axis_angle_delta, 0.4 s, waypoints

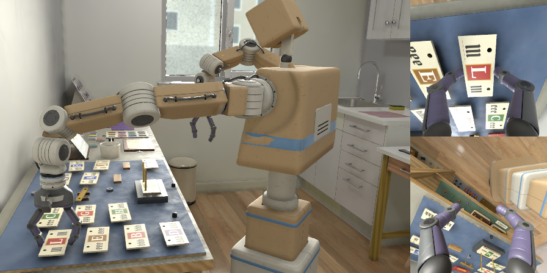R 401 -111 151, 0 0 -100, -99 17 0, 68, tips 0 -42 146, 0 42 146. L 351 668 26, 0 0 -100, 75 67 0, 54, tips 0 36 146, 0 -34 146. Base. Camera -428 1253 518, 50 -84 -22, -85 -52 3

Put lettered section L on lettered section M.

right position: 0.0 0.0 0.0; gripper: 6.8; thumb: 0.0 0.0 0.0; index: 0.0 0.0 0.0
left position: 0.1 -0.9 2.0; rotation: -0.09 0.77 0.64 0.1; gripper: 3.9; thumb: 0.0 -0.6 -0.1; index: 0.0 1.1 -0.2
base: 0.0 0.0 0.0
